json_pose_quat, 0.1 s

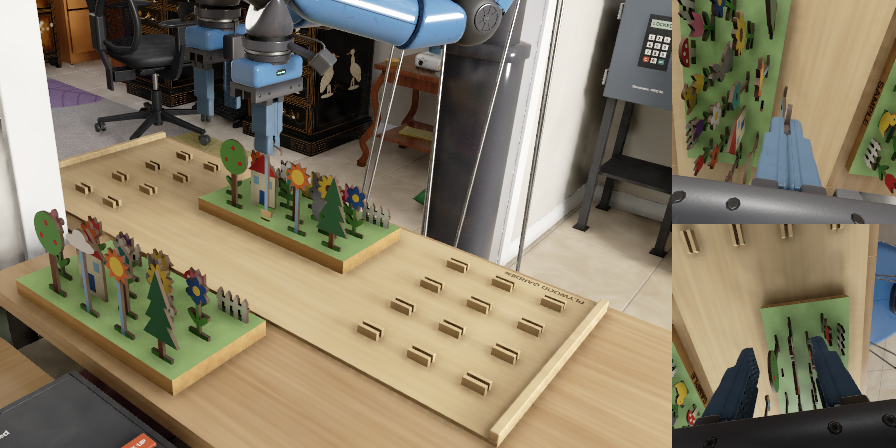R 455 -182 185, 2 1 -100, -100 -3 -2, 50. L 514 -23 174, 0 0 -100, 100 -2 0, 3. Base. Camera 1197 602 516, -72 -52 -45, -61 79 5
{"right": {"position": [0.455, -0.182, 0.185], "rotation": [0.011, -0.717, 0.697, -0.004], "gripper": 0.050}, "left": {"position": [0.514, -0.023, 0.174], "rotation": [0.001, -0.713, -0.701, -0.001], "gripper": 0.003}, "base": [0.000, 0.000, 0.000]}

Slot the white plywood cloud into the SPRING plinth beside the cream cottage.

{"right": {"position": [0.449, -0.233, 0.184], "rotation": [0.006, -0.717, 0.697, -0.008]}, "left": {"position": [0.496, -0.050, 0.166], "rotation": [-0.001, -0.713, -0.701, 0.001], "gripper": 0.000}}
